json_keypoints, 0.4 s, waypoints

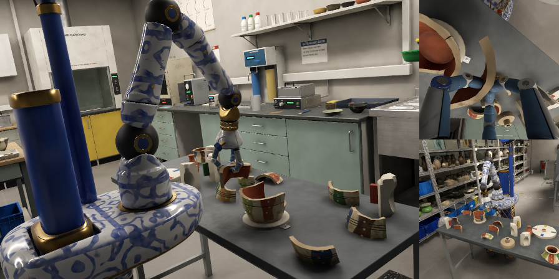R 385 63 153, -3 18 -98, 0 98 18, 6, tips 0 -19 131, 6 4 130, -6 4 130. Base. Camera -279 -873 499, 53 82 -20, 82 -56 -13
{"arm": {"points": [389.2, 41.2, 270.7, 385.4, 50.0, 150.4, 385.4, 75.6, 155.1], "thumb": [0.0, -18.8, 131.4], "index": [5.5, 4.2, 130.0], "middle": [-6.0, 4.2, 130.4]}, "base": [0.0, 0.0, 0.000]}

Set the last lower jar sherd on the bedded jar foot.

{"arm": {"points": [426.2, 5.9, 279.2, 421.1, 3.8, 158.9, 434.0, 19.0, 159.8], "thumb": [0.0, -8.8, 124.4], "index": [-5.5, -2.8, 120.0], "middle": [6.0, -3.8, 119.4]}, "base": [0.0, -0.1, 0.000]}
